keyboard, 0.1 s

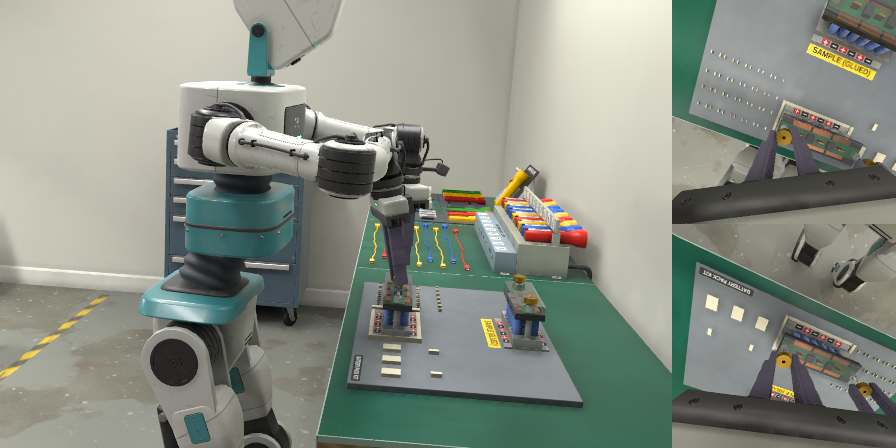R 146 414 1614, 20 98 4, -18 0 98, 25. L 162 416 1783, 0 100 0, 43 0 -90, 26. Base. Camera 554, 1 19 98, 100 -5 0

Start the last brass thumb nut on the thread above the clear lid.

R> f3 x25 L> x26
